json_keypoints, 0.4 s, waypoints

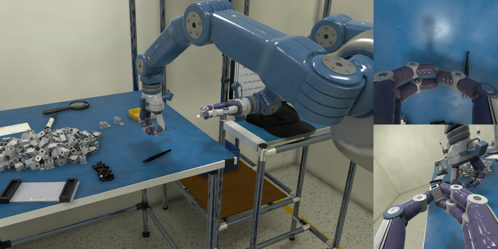R 583 167 128, 0 100 0, 95 0 -31, 2, tips 0 -11 145, 12 13 148, -12 5 144. L 679 314 44, 0 -1 -100, -98 -20 0, 0, tips 0 9 129, 12 -9 131, -12 -4 129. Camera -349 734 564, 81 -43 -40, -46 -89 1
{"right": {"points": [583.0, 47.1, 128.2, 572.0, 167.1, 131.5, 593.3, 167.2, 124.5], "thumb": [0.0, -10.6, 145.1], "index": [11.5, 13.0, 148.0], "middle": [-11.5, 4.9, 144.5]}, "left": {"points": [678.4, 314.9, 164.0, 669.0, 311.7, 44.0, 688.6, 315.8, 44.0], "thumb": [0.0, 8.8, 129.4], "index": [11.5, -9.0, 130.9], "middle": [-11.5, -4.1, 128.8]}}

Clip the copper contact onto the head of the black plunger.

{"right": {"points": [582.8, 47.0, 128.3, 573.0, 167.0, 131.3, 592.0, 167.1, 125.0], "thumb": [0.0, -3.2, 141.8], "index": [11.5, 4.0, 144.8], "middle": [-11.5, 4.0, 144.2]}, "left": {"points": [670.0, 307.9, 214.6, 662.8, 298.8, 94.8, 679.8, 310.4, 94.6], "thumb": [0.0, 5.3, 127.0], "index": [11.5, -3.0, 127.9], "middle": [-11.5, -3.8, 128.6]}}
